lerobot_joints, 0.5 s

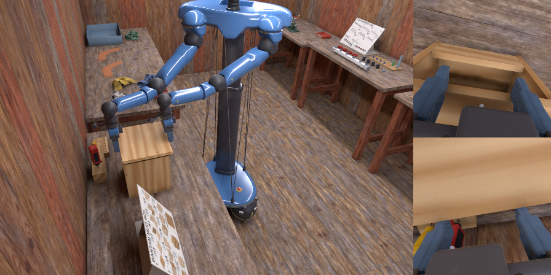R joints 28 55 42 0 -96 -149, 648 -513 283, 1 0 -100, 86 52 1, 80. L joints -49 59 34 -1 -95 170, 500 -266 282, -2 4 -100, 86 52 0, 80. Torso joints 780. Base. Camera 1827 200 1300, -79 -15 -60, -20 98 2
{"right_j1.pos": 27.6, "right_j2.pos": 54.9, "right_j3.pos": 42.0, "right_j4.pos": 0.1, "right_j5.pos": -96.1, "right_j6.pos": -148.7, "right_grip.pos": 85, "left_j1.pos": -49.1, "left_j2.pos": 58.9, "left_j3.pos": 33.6, "left_j4.pos": -0.6, "left_j5.pos": -95.0, "left_j6.pos": 170.1, "left_grip.pos": 85, "t1.pos": 780.3, "forward.pos": 0.0, "left.pos": 0.0, "turn_left.pos": 0.0}

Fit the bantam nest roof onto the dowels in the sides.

{"right_j1.pos": 27.4, "right_j2.pos": 55.1, "right_j3.pos": 39.6, "right_j4.pos": 0.8, "right_j5.pos": -95.6, "right_j6.pos": -148.1, "right_grip.pos": 85, "left_j1.pos": -49.3, "left_j2.pos": 60.0, "left_j3.pos": 30.7, "left_j4.pos": -0.8, "left_j5.pos": -91.6, "left_j6.pos": 170.3, "left_grip.pos": 85, "t1.pos": 780.4, "forward.pos": 0.0, "left.pos": -0.1, "turn_left.pos": 0.0}
